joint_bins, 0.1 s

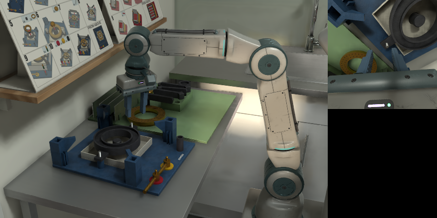R joints -7 8 7 82 -5 86 51, 508 88 103, 10 -5 -99, 61 80 3, 39. Torso joints 109. Base. Camera 58 1060 623, 31 -84 -43, -94 -34 -1

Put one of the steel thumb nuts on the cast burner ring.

135 126 124 130 127 120 112 91 128 128 128 128
